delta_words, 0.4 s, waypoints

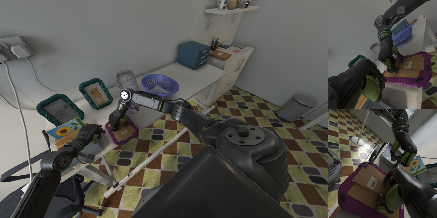R -256 562 364, 0 100 -1, -77 -1 -64, 21, tips 17 22 107, 17 70 107, 6 45 63, -10 43 57, -22 42 51. L -331 527 312, 9 86 50, -14 50 -85, 0, tips 21 -44 80, 18 -48 124, 6 -44 74, -10 -41 66, -22 -38 60. Base. Camera 577, 0 73 68, 100 0 0

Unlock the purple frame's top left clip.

R right 1 down 3 tipaway 0 close 15t499505498i501492497m500500500r500500500l501500500 L left 14 down 12 away 82 tipaway 0 open 1t501499501i500500500m500500500r500500500l500500500 B500500500
